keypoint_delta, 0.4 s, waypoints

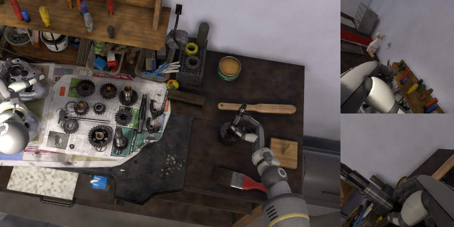R 268 1127 468, -84 8 54, 55 12 83, 20, tips 10 22 104, 20 54 105, 4 56 105, -8 33 51, -17 32 46. L -308 880 495, 43 28 86, 90 -10 -42, 81, tips 13 10 103, 18 -89 104, 3 -90 105, -11 -90 102, -24 -88 86. Camera 1254, 5 91 40, 100 -6 0

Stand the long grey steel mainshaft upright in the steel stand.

R500500500495499493504501507t501494500i500506500m500506500r500500501l500501500 L500500500
